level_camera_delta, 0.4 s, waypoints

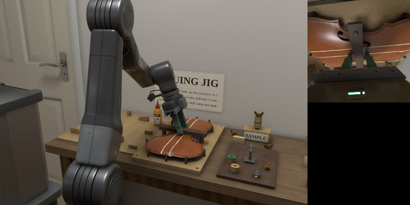R 103 445 1029, 31 94 -14, 41 0 91, 40. Base. Camera 507, 0 31 95, 100 1 0

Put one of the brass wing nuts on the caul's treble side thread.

R513458498502508502505
